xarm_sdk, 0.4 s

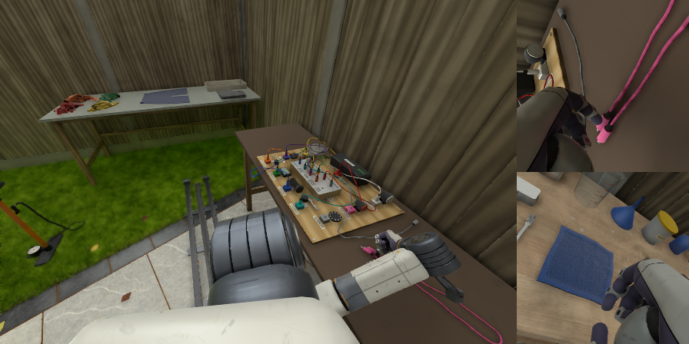R 392 -471 1064, 0 0 -100, 100 0 0, 6, tips 18 32 106, 18 62 108, 7 44 74, -10 40 66, -22 39 59. L 458 404 840, -43 29 -85, -79 -59 20, 48, tips 15 -4 123, 15 -90 124, 6 -44 74, -10 -40 66, -21 -39 60. Base. Head 85 36. Camera 58 87 1430, 7 80 -59, 100 -9 0
right.set_servo_cartesian([392.1, -470.9, 1063.7, -179.7, 0.2, 89.9])
right.set_gripper_position(57)
right.move_thumb(18.1, 31.5, 106.2)
right.move_index(18.2, 62.4, 107.9)
right.move_middle(6.6, 43.5, 73.9)
right.move_ring(-9.8, 40.3, 66.0)
right.move_little(-21.5, 39.5, 59.4)
left.set_servo_cartesian([458.5, 403.5, 839.8, 167.1, 28.9, -59.6])
left.set_gripper_position(421)
left.move_thumb(15.3, -4.3, 123.2)
left.move_index(14.5, -89.6, 124.1)
left.move_middle(6.5, -43.9, 74.2)
left.move_ring(-9.6, -40.5, 66.1)
left.move_little(-20.9, -39.3, 59.5)
base.move(0.0, 0.0, 0.0)
head.move(84.9, 36.1)

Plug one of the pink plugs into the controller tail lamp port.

right.set_servo_cartesian([391.9, -470.8, 1063.6, -179.7, 0.2, 89.9])
right.set_gripper_position(59)
right.move_thumb(18.0, 31.3, 106.3)
right.move_index(18.2, 62.0, 107.4)
right.move_middle(6.6, 43.9, 73.6)
right.move_ring(-9.8, 40.2, 65.6)
right.move_little(-21.5, 39.5, 59.2)
left.set_servo_cartesian([449.5, 400.9, 823.3, 166.3, 27.6, -60.2])
left.move_thumb(15.1, -5.0, 122.7)
left.move_middle(6.5, -43.9, 74.4)
left.move_ring(-9.6, -40.5, 65.8)
left.move_little(-20.6, -39.3, 59.7)
base.move(0.0, 0.2, 0.0)
